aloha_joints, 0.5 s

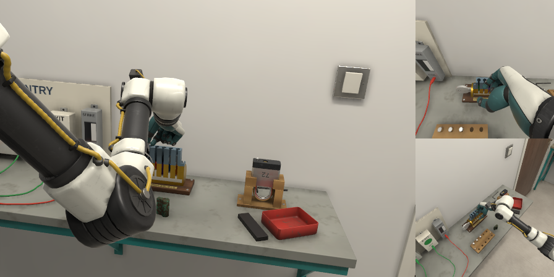R joints 16 31 101 35 -68 43, 556 -340 146, 23 48 -85, 90 -43 0, 13, tips 15 27 124, 15 67 126, 6 43 72, -10 41 63, -22 40 57. Torso joints 432. Base. Camera -321 -466 441, 96 -3 -29, -1 -100 7
[0.285, 0.533, 1.768, 0.612, -1.193, 0.747, 0.13, 0.015, 0.027, 0.124, 0.015, 0.067, 0.126, 0.006, 0.043, 0.072, -0.010, 0.041, 0.063, -0.022, 0.040, 0.057, 0.432, 0.000, 0.000, 0.000]

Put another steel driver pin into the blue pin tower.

[0.012, 0.383, 1.941, 0.448, -1.048, 0.845, 0.13, 0.015, 0.028, 0.124, 0.015, 0.066, 0.125, 0.007, 0.044, 0.074, -0.010, 0.040, 0.066, -0.021, 0.039, 0.060, 0.432, 0.000, 0.000, 0.000]
